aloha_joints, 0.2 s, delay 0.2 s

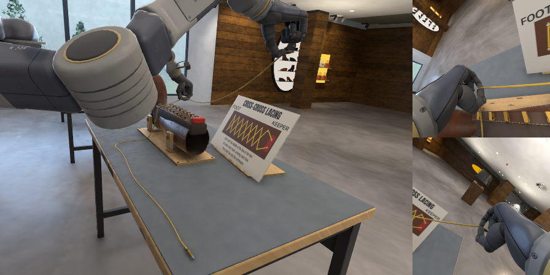R joints 31 97 -55 66 58 -62 20, 716 -164 411, 49 11 -87, 85 19 50, 0, tips 18 38 106, 19 53 108, 7 45 63, -10 43 56, -22 42 51. L joints 53 91 -76 53 62 -70 33, 646 494 186, 0 0 -100, -85 -53 0, 0, tips 17 -40 106, 20 -49 107, 6 -45 63, -10 -43 56, -22 -42 51. Torso joints 514. Base. Camera 338 -706 391, 33 90 -29, 95 -32 8
[0.926, 1.582, -1.329, 0.928, 1.088, -1.217, 0.577, 0.00, 0.017, -0.040, 0.106, 0.020, -0.049, 0.107, 0.006, -0.045, 0.063, -0.010, -0.043, 0.056, -0.022, -0.042, 0.051, 0.539, 1.697, -0.953, 1.146, 1.021, -1.075, 0.348, 0.00, 0.018, 0.038, 0.106, 0.019, 0.053, 0.108, 0.007, 0.045, 0.063, -0.010, 0.043, 0.056, -0.022, 0.042, 0.051, 0.514, 0.000, 0.000, 0.000]

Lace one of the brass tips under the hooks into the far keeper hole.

[0.921, 1.573, -1.343, 0.919, 1.087, -1.199, 0.581, 0.00, 0.021, -0.063, 0.089, 0.025, -0.028, 0.089, 0.006, -0.044, 0.063, -0.010, -0.042, 0.056, -0.021, -0.041, 0.051, 0.543, 1.697, -0.951, 1.149, 1.024, -1.077, 0.345, 0.00, 0.019, 0.058, 0.095, 0.025, 0.030, 0.084, 0.007, 0.045, 0.063, -0.010, 0.043, 0.056, -0.022, 0.042, 0.051, 0.513, 0.000, 0.000, 0.000]
